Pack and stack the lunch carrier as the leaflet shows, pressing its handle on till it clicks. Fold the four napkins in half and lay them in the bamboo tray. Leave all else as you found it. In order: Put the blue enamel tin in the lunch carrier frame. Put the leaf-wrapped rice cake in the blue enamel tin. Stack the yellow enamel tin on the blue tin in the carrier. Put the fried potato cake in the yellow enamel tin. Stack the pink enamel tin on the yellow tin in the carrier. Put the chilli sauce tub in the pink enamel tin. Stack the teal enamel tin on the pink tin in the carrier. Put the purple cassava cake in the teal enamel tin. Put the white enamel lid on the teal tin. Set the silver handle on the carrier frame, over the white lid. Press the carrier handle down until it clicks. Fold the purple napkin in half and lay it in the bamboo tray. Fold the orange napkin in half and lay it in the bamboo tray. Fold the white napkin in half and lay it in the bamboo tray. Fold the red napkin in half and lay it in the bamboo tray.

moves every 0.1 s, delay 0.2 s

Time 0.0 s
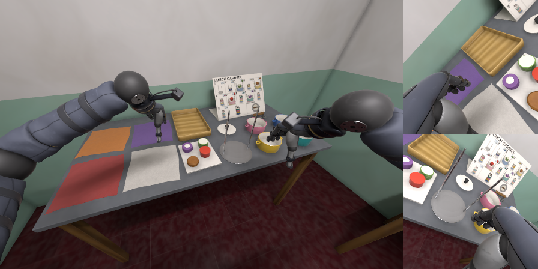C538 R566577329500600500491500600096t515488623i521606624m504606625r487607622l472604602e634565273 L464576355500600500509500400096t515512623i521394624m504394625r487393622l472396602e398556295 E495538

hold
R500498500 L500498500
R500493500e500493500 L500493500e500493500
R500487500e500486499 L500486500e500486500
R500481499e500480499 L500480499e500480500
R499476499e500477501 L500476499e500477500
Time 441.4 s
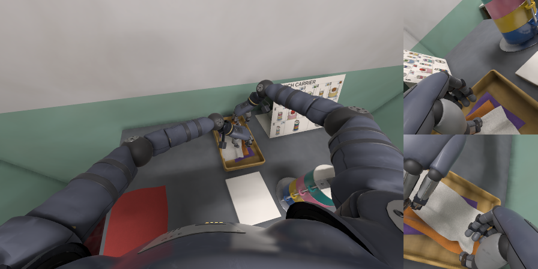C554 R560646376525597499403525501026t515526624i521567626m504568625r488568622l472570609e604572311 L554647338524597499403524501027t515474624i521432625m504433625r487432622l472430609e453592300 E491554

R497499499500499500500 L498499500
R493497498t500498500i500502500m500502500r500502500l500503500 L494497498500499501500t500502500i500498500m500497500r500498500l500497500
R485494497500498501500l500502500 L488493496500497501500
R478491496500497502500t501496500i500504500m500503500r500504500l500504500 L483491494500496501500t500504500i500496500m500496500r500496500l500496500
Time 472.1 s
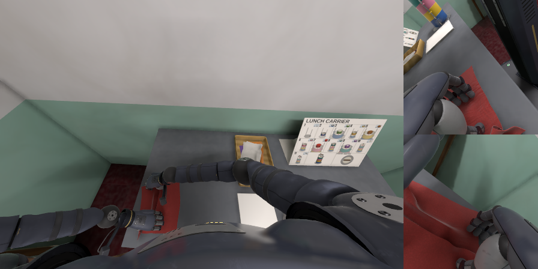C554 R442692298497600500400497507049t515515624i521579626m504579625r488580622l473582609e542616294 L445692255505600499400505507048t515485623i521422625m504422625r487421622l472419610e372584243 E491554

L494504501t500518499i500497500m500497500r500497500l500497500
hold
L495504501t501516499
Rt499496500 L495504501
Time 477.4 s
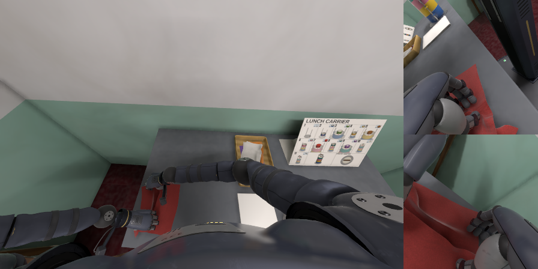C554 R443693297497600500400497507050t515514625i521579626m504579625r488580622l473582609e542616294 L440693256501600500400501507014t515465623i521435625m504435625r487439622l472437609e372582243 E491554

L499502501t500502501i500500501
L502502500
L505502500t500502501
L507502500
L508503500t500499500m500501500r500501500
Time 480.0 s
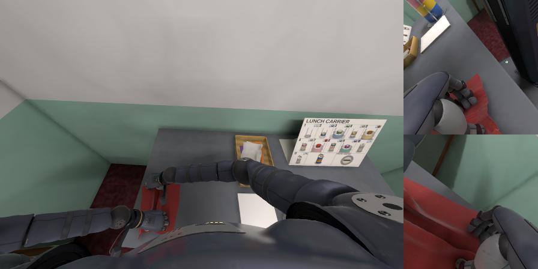C554 R443693298497600500400497507050t515514624i521579626m504579625r488580622l473582609e543616294 L453693255498600500400498506034t514486626i521438625m504436625r487441622l473439609e376589245 E491554

L498494500
L498492501
L498491500t500501500i500498500m500498501r500497500l499497500
L497490500t500503500i500497500m500497501r500494500l499494500
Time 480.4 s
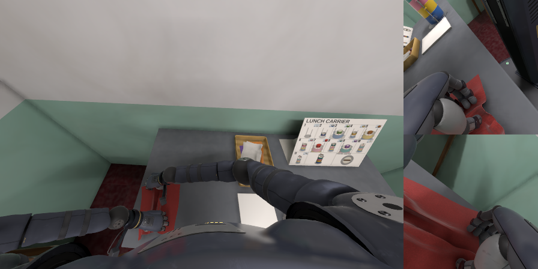C554 R443692297497600500400497507050t515514624i521579626m504579625r488580622l473582609e542616293 L452691255500600500400500507018t515469624i521436625m504436625r487441622l473439609e374587245 E491554

L497490500t500511500i500491500m500490500r500487500l500489500
L497490501t500505500i500497500m500497500r500493500l500493500
L497491501t500510500i500491500m500491500r500489500l500488500
L497492501t500503500i500498500m500498500r500496500l500495500
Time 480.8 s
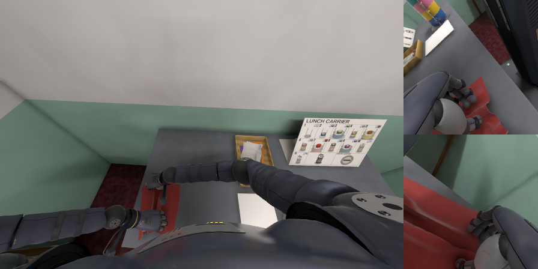C554 R443693298497600500400497507050t515514624i521579626m504579625r488580622l473582609e543616294 L451687255500600500400500507026t515473624i521432625m504432625r487434622l472433609e373584244 E491554

L497494500t500511500i500490500m500490500r500489500l501491500
L497495500t500503500i500498500m500498500r500498500l501498500
L498497500t500510500i500491500m500491500r500491500l500490500
Rt498499500 L498499501t500508500i500492500m500492500r500492500l500491500
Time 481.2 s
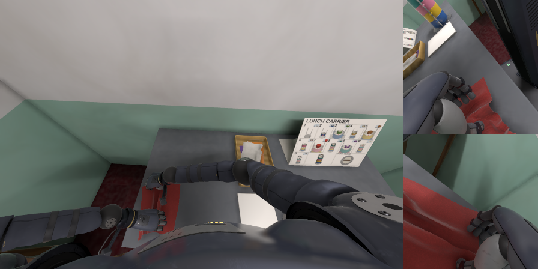C554 R443693298497600500400497507050t515514624i521579626m504579625r488580622l473582609e542616294 L450684255500600500400500507041t515481624i521425625m504425625r487424622l472423610e371581242 E491554

hold
hold
L500500500
hold
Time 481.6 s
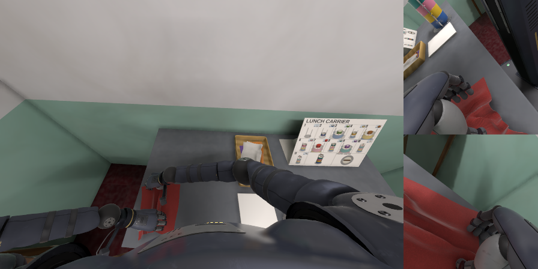C554 R443693298497600500400497507050t515514624i521579626m504579625r488580622l473582609e542616294 L449683255500600500400500507061t515491625i521415625m504415626r487414622l472411609e371580242 E491554

L500501500t500504500i500497500m500496500r500497500l500497499
L500504501500500498500
Rt498499501 L500508502500500496500
L500510503500500496500t500501500i500499500
L500511503500500497500e504505509
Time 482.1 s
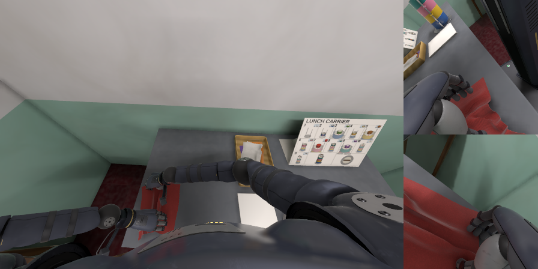C554 R443693298497600500400497507050t515514624i521579626m504579625r488580622l473582609e542616294 L449684255502600500400502507069t515495625i521412625m504411626r487411622l473409609e371580242 E491554

L499511503500500498500e504506506
L500510503500500498500e504507502
L500508501
L499507501500500499500
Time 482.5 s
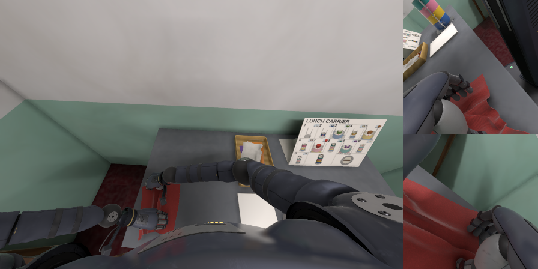C554 R443693297497600500400497507049t515515625i521579626m504579625r488580622l473582609e542616294 L449689256506600500400506507070t515496625i521411625m504410625r487411622l473408608e372582246 E491554

L500506501500500498500
Rt499499499 L500505501
L500503500500500498500
L499503501
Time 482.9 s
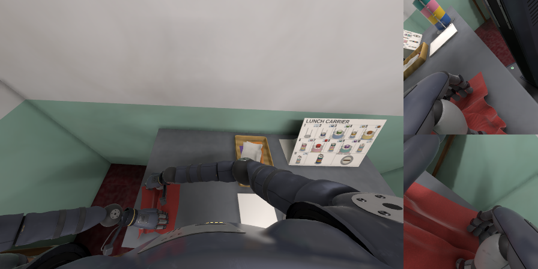C554 R443693297497600500400497507050t515515625i521579626m504579625r488580622l473582609e542616294 L449692257509600500401509507070t515496625i521411625m504410625r487411622l473408608e373585244 E491554

L499503500499500499500
hold
hold
Lt501500500r500502500l500502501
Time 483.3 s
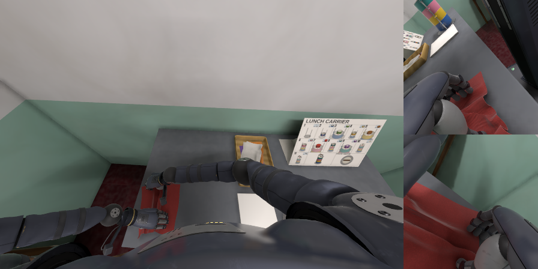C554 R443693298497600500400497507049t515515624i521579626m504579625r488580622l473582609e542616294 L449692257510600499401510506070t514496624i521411625m504410625r487411622l473408608e373586243 E491554

L501503500t501495500i500503500m500502500r500505500l500506501
Rt499498501 L503503500500500498500t501489500i500506500m500503500
L504503500t501482499i500509500m500505499r500504500
L505503500t501479499i500509500m500505499r500503500l500502500
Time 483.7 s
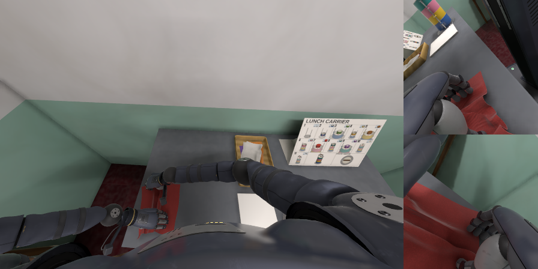C554 R443693298497600500400497507049t515515624i521579626m504579625r488580622l473582609e542616294 L449692257510600499401510507068t514496624i521413625m504411626r487414622l473413610e374586243 E491554

L507503500t502478499i500507500m500505500r500504500l500503500
Rt499499500 L508503500500501497500t502482499m500504500r500505500l500504500
L509503499t501480499i500503500m500504500r500505500l500504500
L509503499t500498500i501500500m500499500r500500499l500500499
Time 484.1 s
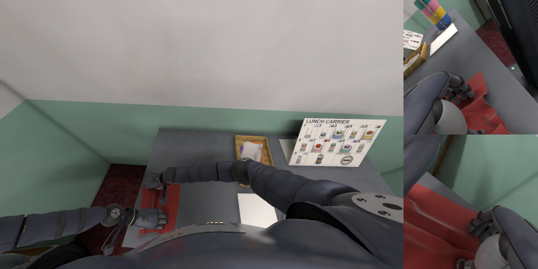C554 R443693298497600500400497507050t515514625i521579626m504579625r488580622l473582609e543616294 L450692257509600500401509506058t515493624i521423625m504417625r487419622l473417610e374586244 E491554

L509503499499500496500t501493500i500503499m500500501r500505500l500505500
L509503499t501497500i500501500r501500500l500500499
L507503499t501489501i500503500m500502500r500506500l500505500
L508503499t501483500i500504500m500503499
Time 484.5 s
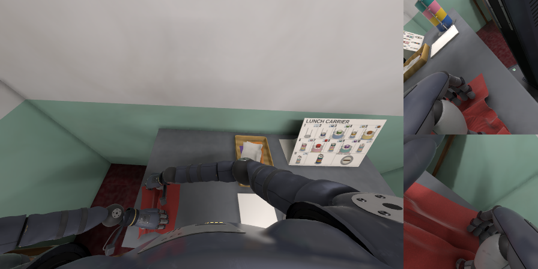C554 R443693298497600500400497507050t515514624i521579626m504579625r488580622l473582609e542616294 L451692257511599500401511506060t514497624i521425625m504418625r487423622l473421609e374587243 E491554

L508503500499501496500t502476499i500507499m500504499
L508503500t502474499i500506499r500501500
Lt502473499m500502500
Lt502474498i500503499m500502499r500501500l500501500
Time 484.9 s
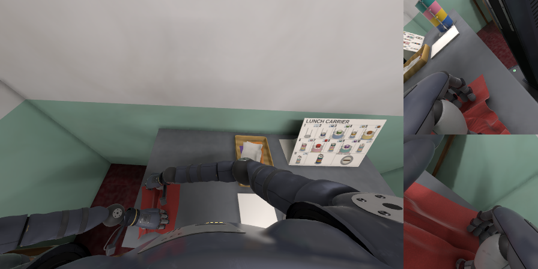C554 R443693298497600500400497507050t515514624i521579626m504579625r488580622l473582609e543616294 L452692257512599499401512507056t514498624i521431625m504422625r487427622l472425609e375587244 E491554

Lt502476498i500503499m500503499r500502500l500502500
Lt502476498i500504500m500504500r500503500l500504500
L504502499500500497500t500501501i500488502m500498501r500494500l500495500
Lt500508502
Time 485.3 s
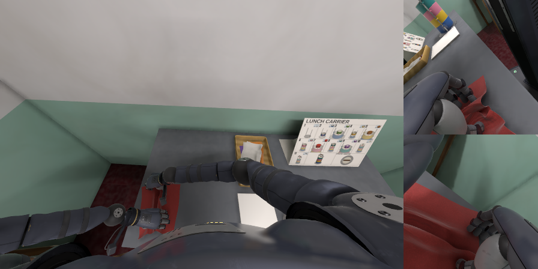C554 R443693297497600500400497507050t515514624i521579626m504579625r488580622l473582609e542616294 L453692257512599499401512507035t515480623i521435623m504425624r487429622l472426609e375588243 E491554

Rt499499500 Lt499511502m500497501
Lt499511501
Rt499499500 Lt500511501
Lt500510501i500502500m500502500r500502500l500501500
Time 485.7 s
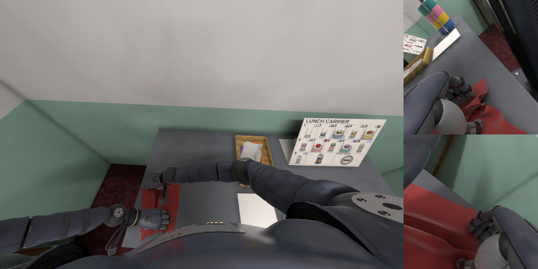C554 R443693298497600500400497507049t515515624i521579626m504579625r488580622l473582609e542616294 L454692257515599499401515507039t515478624i521423626m504423625r487422622l472421609e375589242 E491554

L498503500500500501500
L498503500500500502500t500506501i500503500m500503500r500502500l500503500
L499503500500500503500t501500500m500501500r500506500l500506500
L499503500500500504500t501493499i500505499m500502499r500506500l500506500
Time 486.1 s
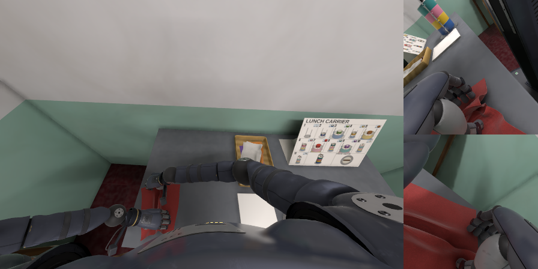C554 R443693298497600500400497507049t515515624i521579626m504579625r488580622l473582609e542616294 L454692256514599499401514507038t515478624i521425626m504425625r487424622l472422609e375589243 E491554

L500502500500500504500t501488498i500507499m500503499r500505500l500505500
L501501500500500503500t501487497i500507498m500504499r500503500
L502500500500500503500t501488498i500505499m500504500r500502500l500502500
L502499500500500503500t501491498i500505499m500505500r500503500l500503500e501499507
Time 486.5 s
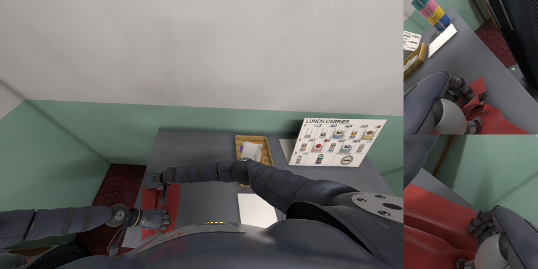C554 R443693297497600500400497507050t515514624i521579626m504579625r488580622l473582609e543616293 L454693256508600500401508507022t516468622i521432624m504428624r487430622l472429609e376587249 E491554

Lt499509503i500497502m500500501r500502500l500502500e500501499
Lt499507503i500500502m500503501r500504500l500504500
Lt499507503i500501502m500504501
Lt500499501i500505500m500505500r500505500l500505500
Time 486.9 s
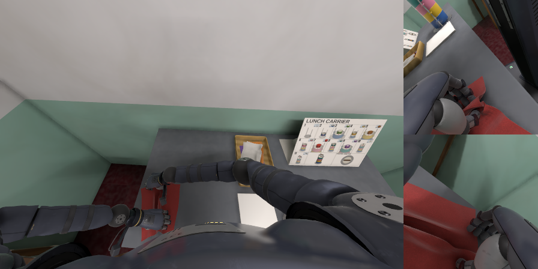C554 R443693297497600500400497507049t515515624i521579626m504579625r488580622l473582609e542616293 L454692256505600499400505507019t516466623i521433625m504431625r487433622l472431609e376587251 E491554

Li500505499m500506499e499501495
Lt500495499i500505499m500502500r500506500l501506500
L499500500500500499500t501489496i500507498m500503499r500505500
Lt501483494i500509497m500503498l500504500
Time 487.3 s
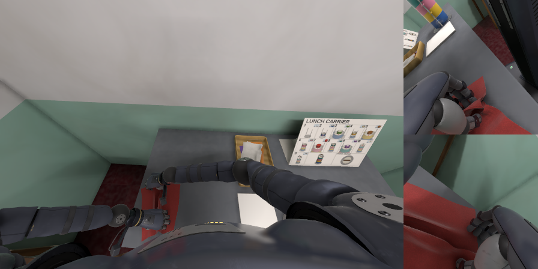C554 R443693297497600500400497507049t515515624i521579626m504579625r488580622l473582609e542616293 L454692256505600500400505507015t515468625i521438625m504437625r487438622l472436609e376587250 E491554

Lr500502500l500502500
Lt499505503i500500502m500503501r500505500l500505500
Lt499511503i500495502m500502502r500505500l500505500
Lm500502501r500506500l500505500
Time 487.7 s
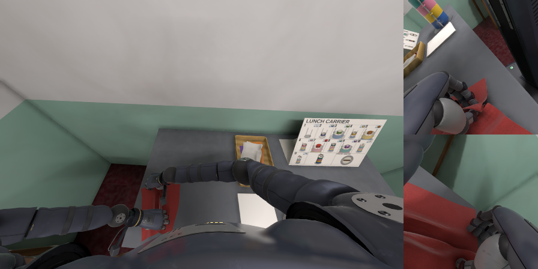C554 R443693297497600500400497507050t515514624i521579626m504579625r488580622l473582609e542616293 L454692256506600500400506507001t516458622i521443624m504440624r487444622l472442609e376587249 E491554

Lm500505500r500506500l500505500
Lm500505500r500505500l500505500
Rt498499501 Lm500505500
Lm500505500
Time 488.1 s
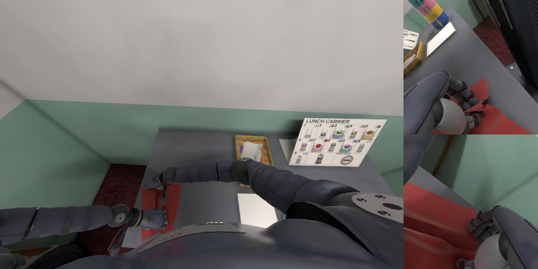C554 R443693297497600500400497507050t515514624i521579626m504579625r488580622l473582609e542616294 L454692256506600500400506507011t515468624i521439626m504445625r487451622l472449609e376587249 E491554

Lm500505500
Lm500505500
Lt500495499i500503499m500501499r500497500l500497500
Lt501488497i499507498m500501498r500498500l500498500
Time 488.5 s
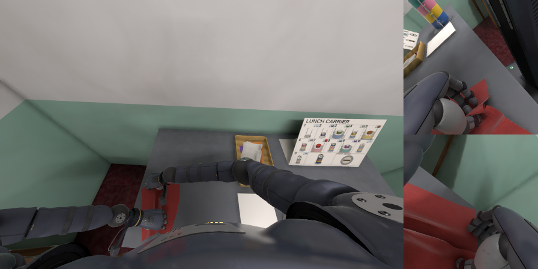C554 R443693297497600500400497507049t515515625i521579626m504579625r488580622l473582609e542616294 L454692256506600500400506507009t515468624i521439626m504450626r487453622l472451609e376587250 E491554

Lt502483495i499510497m500502498
Rt499498499 Lt502486495
Li500506498m500504498
Lt501489496r500501500
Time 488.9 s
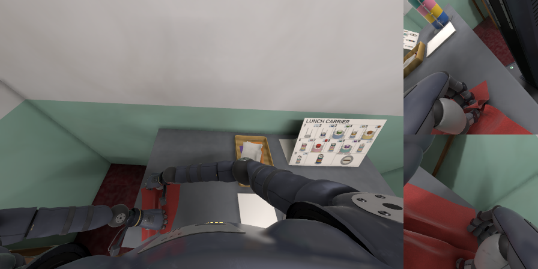C554 R443693297497600500400497507049t515515625i521579626m504579625r488580622l473582609e542616294 L454692256506600500400506507000t516460622i521444624m504450625r487451622l472449609e376587250 E491554

Lm501505498
R502503501500500502500 Ll500501500
R502502501501500505500t499499500i500499500m500499500r500499500 Lt501489496
R503501501501500506500t500503501i500498500r500494500l500494500 Li499506498
R504501501500500506500t500509500i500495500m500498500
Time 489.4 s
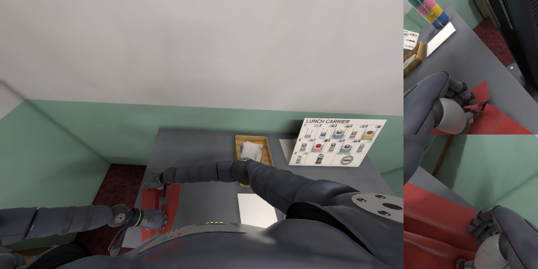C554 R443693297496600500400496507050t515514624i521579626m504579625r488580622l473582609e543616293 L454692256506600500400506507000t516460622i521444624m504450625r487451622l472449609e376587249 E491554

R504502501500500504500t500514498i500493499m500496499r500495500l500495500
R504503500500500503500t500518497i500491498m500495499r500497500l500497500 Li500507498
R502503500t500514498i500494499m500495499r500496500l500496500
R501502500501500500500t501512498i500494499m500495500r500496500l500496500 Lm500506498
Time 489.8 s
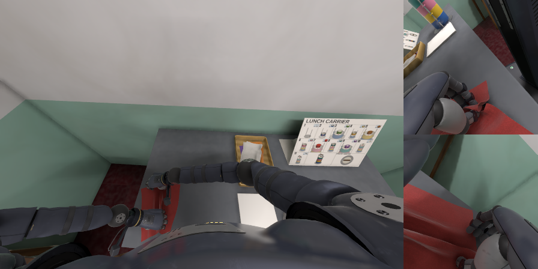C554 R444692298489599500401489507042t516518624i521574625m504577625r488574622l472576609e547618293 L454692256506600500400506507000t516460622i520444624m504450625r487452622l472450609e375587249 E491554

R500501500500500497500t499491502i500504501m500500501r500501500l500501500 Lt501488496r500501500
R500501500500500495500t499487502l500503500 Ll501501500
R499502500500500494500t499485503 Lm501506497
R500503500500500493500t499487502 Lt501487495i500508497r500501500
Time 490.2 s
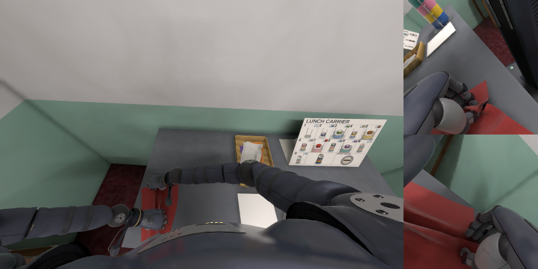C554 R445693297490599500401490507024t516531622i521568624m504571625r488570622l472572609e547618292 L454692256506600499400506507000t516460623i521445625m504451626r487452622l472450609e376587249 E491554

R501503500499500495500t499488502
Rt499492501m500499500r500499500l500499500
R503503501500500499500t500502500i500499500r500495500l500495500
Rt501510498i500496499m500498499
